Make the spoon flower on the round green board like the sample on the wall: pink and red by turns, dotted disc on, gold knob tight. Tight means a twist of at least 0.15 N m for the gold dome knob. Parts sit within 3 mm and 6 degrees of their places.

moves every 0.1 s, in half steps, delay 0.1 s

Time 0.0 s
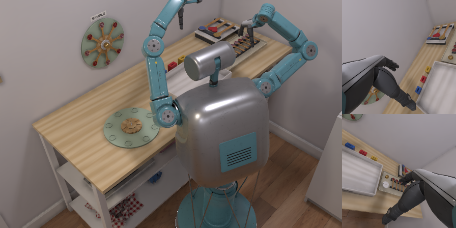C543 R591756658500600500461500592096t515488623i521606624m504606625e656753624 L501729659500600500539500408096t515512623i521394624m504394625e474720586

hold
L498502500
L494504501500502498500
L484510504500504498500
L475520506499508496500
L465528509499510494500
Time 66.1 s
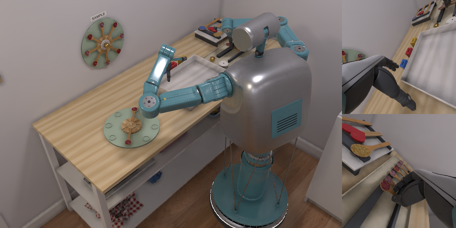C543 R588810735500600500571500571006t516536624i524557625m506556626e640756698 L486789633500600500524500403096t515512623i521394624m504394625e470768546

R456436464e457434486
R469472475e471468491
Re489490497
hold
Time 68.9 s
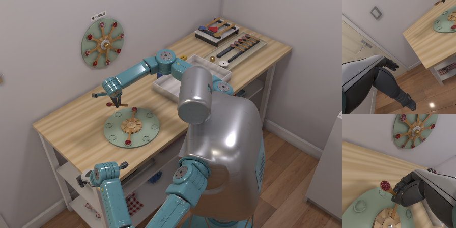C543 R426802588500600500504500600006t515536624i524557625m507556626e488747599 L421789451500600500584500445096t515512623i521394624m504394625e468768377

hold
hold
hold
R490546469500498502500e484506479
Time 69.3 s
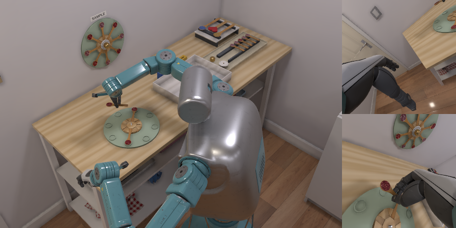C543 R426802588500600500505500600006t515536624i524557625m507556626e488747599 L421789452500600500584500445096t515512623i521394624m504394625e468768377

R483590442500496502500e467526459
R484602444500496500500
R489586466499496502500
R498552484
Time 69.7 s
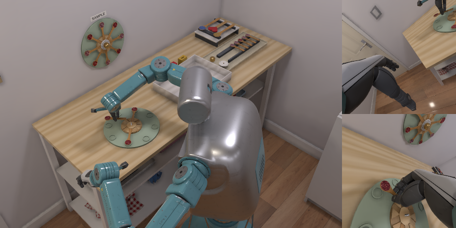C543 R423821578499600500502500600006t515536624i524557625m507556626e482755592 L421789452500600500584500445096t515512623i521394624m504394625e468768377

hold
R500500498500500500500
hold
hold
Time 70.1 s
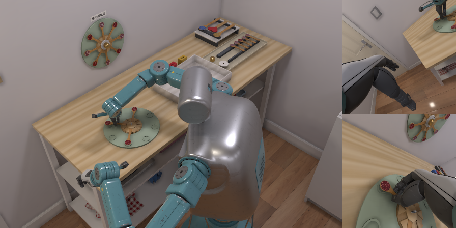C543 R423823577499600500501500600006t515536624i524557625m507556626e481756591 L421789452500600500584500445096t515512623i521394624m504394625e468768377

hold
hold
R500500502
R501498504
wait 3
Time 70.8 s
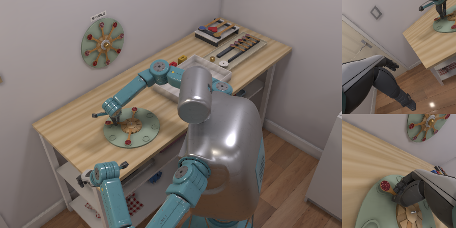C543 R423823578499600500501500600006t515536624i524557625m507556626e482756592 L421789452500600500584500445096t515512623i521394624m504394625e468768377

R498504500500502502500
R500506500500504502500
R500508500
R500508500
R500506500
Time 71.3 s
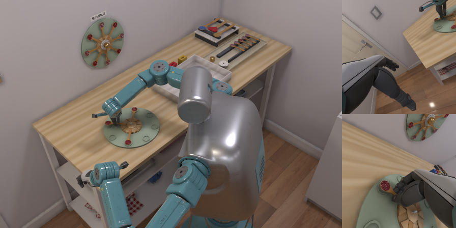C543 R423824578498600500503500600006t515536624i524557625m507556626e481757591 L421789452500600500584500445096t515512623i521394624m504394625e468768377

hold
hold
R500502500t500510497i499497499m499494497
R500504500t500503499i500499500m500498499
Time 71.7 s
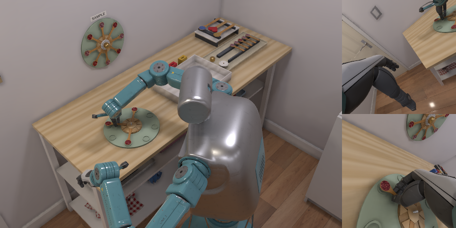C543 R423825578498600500503500600006t515536624i523557625m507556626e481758591 L421789452500600500584500445096t515512623i521394624m504394625e468768377

Rt500499500i500501500m500501500
Rt500499500i500501500m500501500
Rt500498500i500502500m500502500
Rt500498500i500503500m500503500
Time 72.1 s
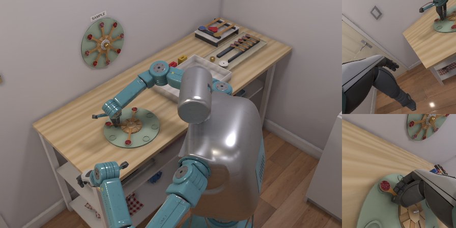C543 R423825578498600500503500600010t515533625i524558626m507558626e481758591 L421789452500600500584500445096t515512623i521394624m504394625e468768377

Rt500495500i500506500m500507500
R500498500t500490500i500511500m500512500
R500492500t500492500i500509500
R500476502
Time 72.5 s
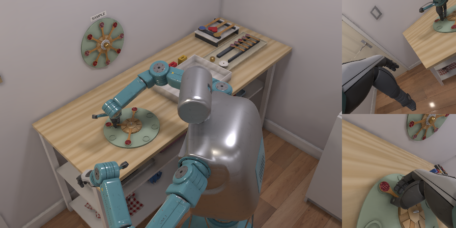C543 R423825578498600500503500600028t515525625i524568626m507568626e481757591 L421789452500600500584500445096t515512623i521394624m504394625e468768377

R502432508e508458508
R502394518501500498500m499500500e513436509
R505398536501500496500e521442517
R508428549e526448522
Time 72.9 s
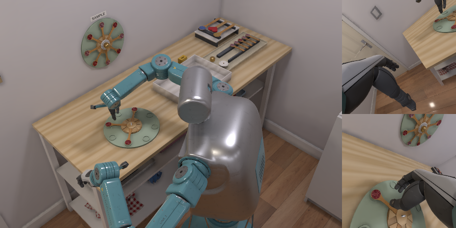C543 R423807582499600501503500600031t515524625i524570625m506570626e484747594 L421789452500600500584500445096t515512623i521394624m504394625e468768377

R507462537e516464513
hold
hold
hold
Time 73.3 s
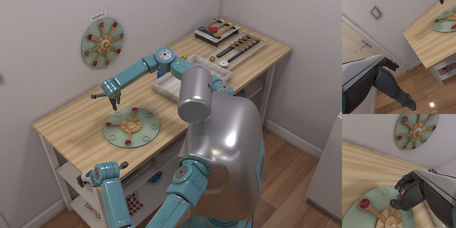C543 R424802586500600500503500600031t515524625i524570625m506570626e487742596 L421789452500600500584500445096t515512623i521394624m504394625e468768377

hold
hold
B500497498
B501491491
B502482481
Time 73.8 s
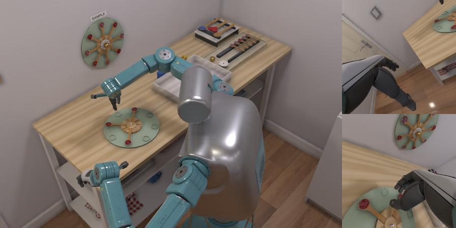C543 R426802589500600501504499600031t515524625i524570625m506570626e488742598 L421789455500600500583500445096t515512623i521394624m504394625e468768379

B502472471
B503462463
B503454455
B503448448
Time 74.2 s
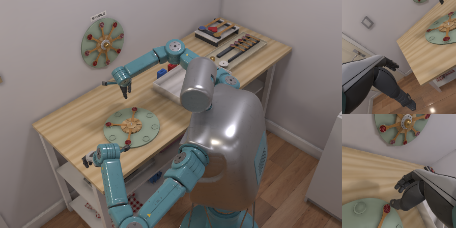C543 R442802618500600501515499599031t515524625i524570625m506570626e505742620 L422789485501600500577500436096t515512623i521394624m504394625e460768404

B503443442
B504438437
B503435434
B503433432
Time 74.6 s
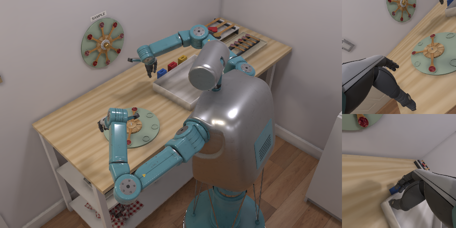C543 R476802663500600500534500594031t515524625i524570625m506570626e539742653 L432789536501600500563499422096t515512623i521394624m504394625e454768450

R502498500 B503433432
B503435433
B503437436
B503441440
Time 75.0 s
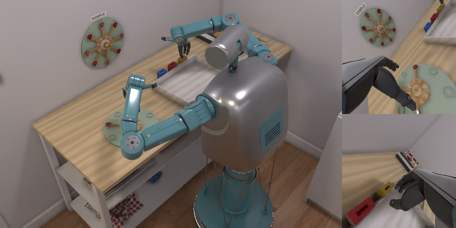C543 R523802703500600500552500585031t515524625i524570625m506570626e582742680 L453789588501600500545499411096t515512623i521394624m504394625e457768499

B503446445
B503452452
B503460460
B502469468
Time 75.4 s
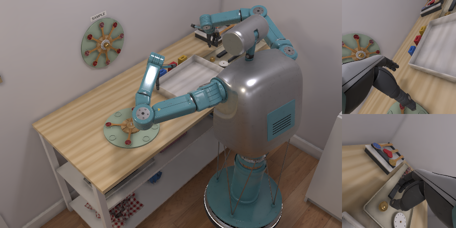C543 R563802726500600500565500576031t515524625i524570625m506570626e617742694 L476789623500600499532499405096t515512623i521394624m504394625e466768535

B502478476
B502487486
hold
hold
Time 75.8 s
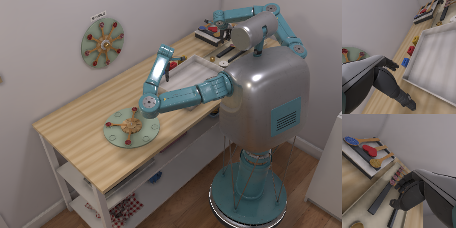C543 R575802732500600500568500573031t515524625i524570625m506570626e628742698 L484789633500600500527500404096t515512623i521394624m504394625e470768545

hold
hold
hold
hold
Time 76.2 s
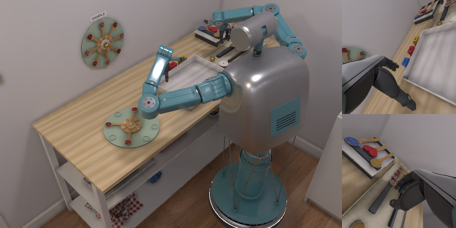C543 R575802732500600500568500573031t515524625i524570625m506570626e627742698 L484789633500600500527500404096t515512623i521394624m504394625e469768545

hold
R515506509
R533514518
R562528534500502500500
R582538546500504500500
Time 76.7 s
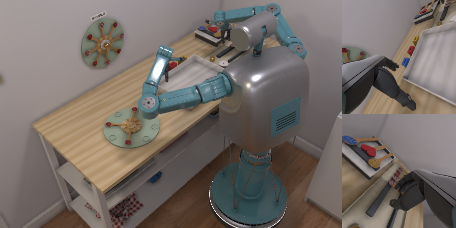C543 R580804735500600501568500573031t515524625i524570625m506570626e634744699 L484789633500600500527500404096t515512623i521394624m504394625e469768545

R584544547e565516511
R574546539500502500500
R549538525500502500500
R526528514
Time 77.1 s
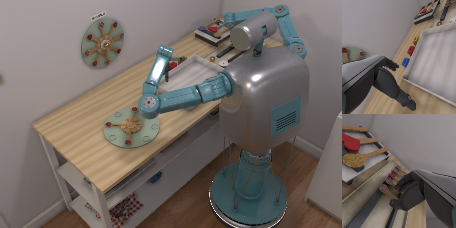C543 R596813744500600500570500571031t515524625i524570625m506570626e646748701 L484789633500600500527500404096t515512623i521394624m504394625e469768545

R508514506
R502504501
hold
hold
hold
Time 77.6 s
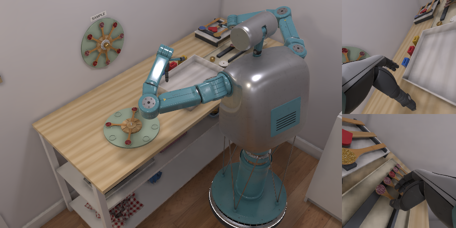C543 R598816745500600500570500571031t515524625i524570625m506570626e646749701 L484789633500600500527500404096t515512623i521394624m504394625e469768545

hold
R498500499
R496500499
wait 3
R500518498t500506500i500495500m500494500
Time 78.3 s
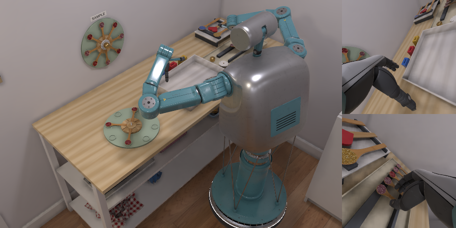C543 R598816745500600500570500571031t515524625i524570625m506570626e646749701 L484789633500600500527500404096t515512623i521394624m504394625e469768545

R500534498498500500500
R500534500t500506500i500495500m500494500
R502524500t500505500i500494500m500494500
R501514498t500505500i500495500m500494500
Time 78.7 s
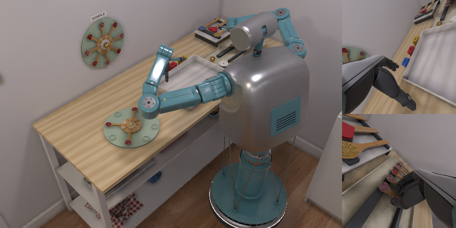C543 R598822744500600499570500571020t515530625i524565626m506564626e645752702 L484789633500600500527500404096t515512623i521394624m504394625e469768545

Rt500505500i500494500m500494500
Rt500505500i500494500m500494500
Rt500505500i500494500m500494500
Rt500501499m500499499
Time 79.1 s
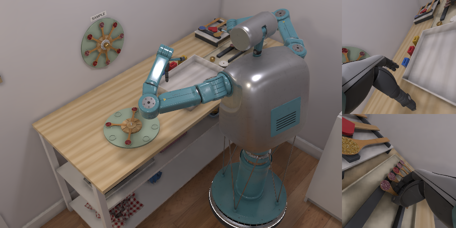C543 R598823744500600500570500571008t515534625i524558626m506557626e645753702 L484789633500600500527500404096t515512623i521394624m504394625e469768545

Rt500506498i500498499m500497498
Rt501512496i499496498m500496497
Rt501516495i499495498m500493497
R500498500i499495498
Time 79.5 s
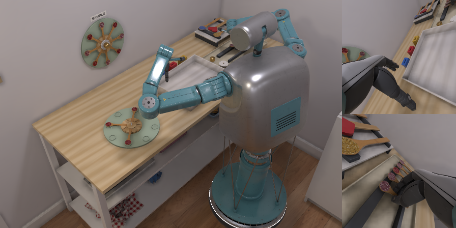C543 R598823744500600500570500571006t515535624i524556626m506557626e645753702 L484789633500600500527500404096t515512623i521394624m504394625e469768545

R500490500i499494498m499492497
R498476500500502500500
R492438494500514500500m499492496e491470496
R482402486500524500500e475452492
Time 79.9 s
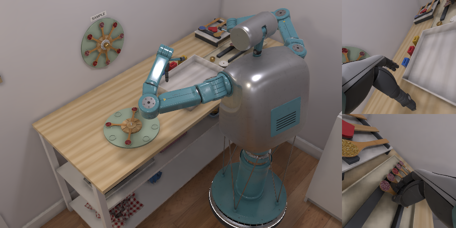C543 R598819744500600499571500570006t515536624i524556626m506556626e645750701 L484789633500600500527500404096t515512623i521394624m504394625e469768545

R467406473500526500500e460454489
R460436465500522500500e454464489
R471472474500514500500e469478491
Re487494497
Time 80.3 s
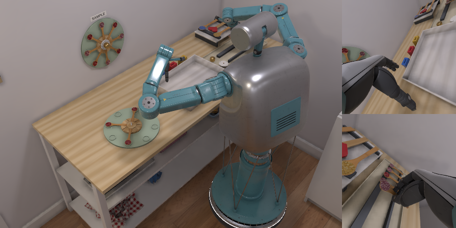C543 R592803739499600500582501558006t515536624i524556626m506556626e638743700 L484789633500600500527500404096t515512623i521394624m504394625e469768545

R500498500
hold
hold
hold
hold
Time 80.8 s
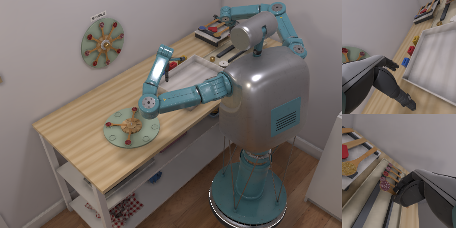C543 R590802738499600500583501556006t515536624i524556626m506556626e637742699 L484789633500600500527500404096t515512623i521394624m504394625e469768545

R500502502
hold
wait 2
B500503502
B499509509
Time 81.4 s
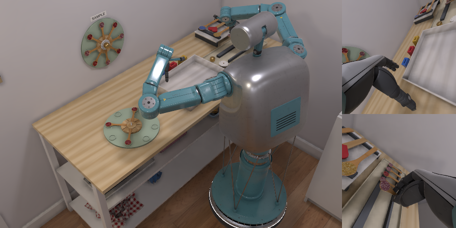C543 R590802738499600500583501556006t515536624i524556626m506556626e636742699 L483789632500600500527500404096t515512623i521394624m504394625e469768544

B498518518
R497498497 B497528528
B495537536
B494545544
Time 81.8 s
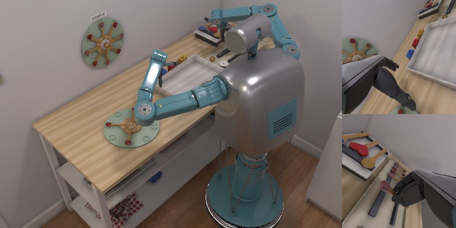C543 R572802731499600500579501561006t515536624i524556626m506556626e624742696 L473789619500600500533500406096t515512623i521394624m504394625e465768533

B493551551
B492556557
B491561561
Rt502514496m500493497 B490564564
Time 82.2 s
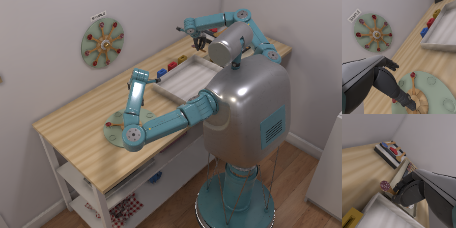C543 R522802704500600499566501575006t515536624i524556626m506556626e577742678 L446789575500600500550500414096t515512623i521394624m504394625e454768486

B489566566
B489567567
B490566566
B491563563
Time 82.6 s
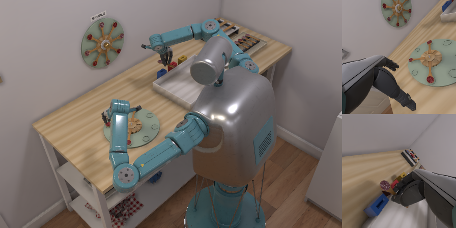C543 R480802669500600500552500586006t516536625i524556626m507556626e544742657 L428789528500600500565500424096t515512623i521394624m504394625e452768449

B491559559
B492554555
B493548549
B494541541
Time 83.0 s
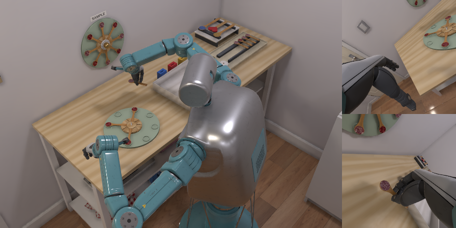C543 R443802623500600500534500594006t516536625i524556626m507556626e503742619 L419789475500600500579500438096t515512623i521394624m504394625e460768396

B496533533
B497524524
B498515515
hold
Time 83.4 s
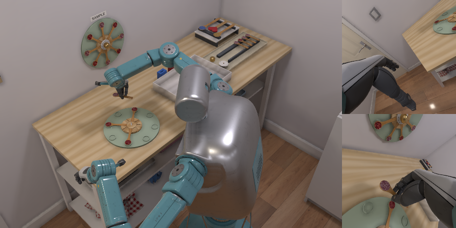C543 R430802603500600500526500596006t516536625i524556626m507556626e491742604 L418789453500600500583500445096t515512623i521394624m504394625e465768378

hold
hold
hold
hold
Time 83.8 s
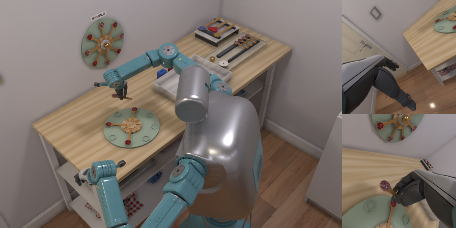C543 R430802603500600500526501596006t516536625i524556626m507556626e491742604 L419789454500600500583500445096t515512623i521394624m504394625e465768378

hold
hold
R498546466500536502500e464518464
R496588433503572505500e435546432
R494602435505578505500e437568429
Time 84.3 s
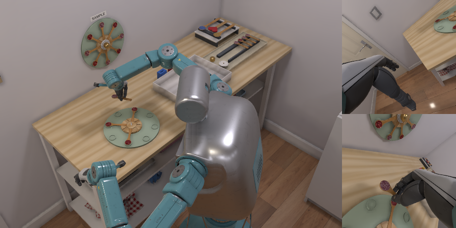C543 R430808598499600500543501590006t516536625i524556626m507556626e484746597 L419788453500600500583500445096t515512623i521394624m504394625e465768378

R496586460503564503500e457566445
R500552482500538502500
hold
R500502500500502500500
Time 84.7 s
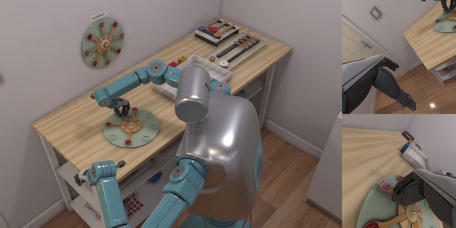C543 R429823591497600503574500567006t516536625i524556626m507556626e478756589 L419789453500600500583500445096t515512623i521394624m504394625e465768378

R500498502
hold
R502502500
R502506500500498502500
R500510500
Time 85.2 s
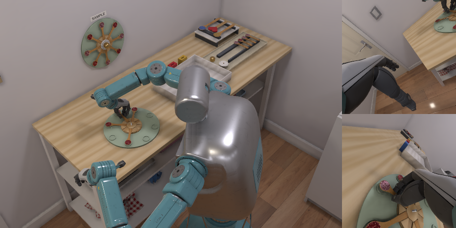C543 R430824591497600503574500568006t516536625i524556626m507556626e478756590 L419789453500600500583500445096t515512623i521394624m504394625e465768378

R500508500
R500506500
hold
R500500500
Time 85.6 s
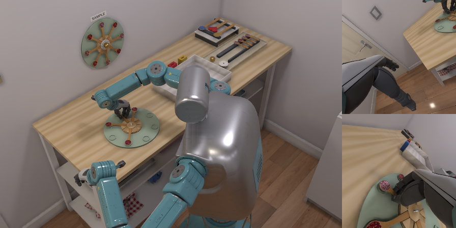C543 R430825591496600503573501568006t516536625i524556626m507556626e478757590 L419789453500600500583500445096t515512623i521394624m504394625e465768378

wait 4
R502498501
hold
hold
hold
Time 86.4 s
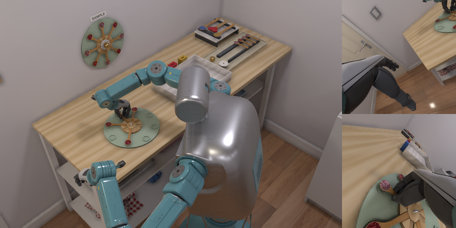C543 R430825591496600503573501568006t516536625i524557626m507556626e479756590 L419789453500600500583500445096t515512623i521394624m504394625e465768378

R500496500
R500492500
R498492499
R498496499501500498500
